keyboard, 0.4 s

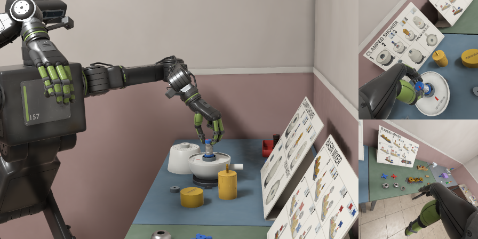R -301 210 1266, 0 100 0, 63 0 -78, 96, tips 15 -12 123, 21 106 124, 4 106 125, -13 107 122, -28 104 102. L 79 446 1681, 1 100 -1, -88 1 47, 17, tips 14 -31 124, 24 -63 125, 6 -63 125, -10 -43 56, -22 -42 51. Base. Camera 586, -1 22 98, 100 4 0

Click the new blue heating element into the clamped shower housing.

R> d2 f1 s1 L> d2 r15 s1 x15 thumb 1 -1 -1 index -1 2 -1 middle -1 1 -1
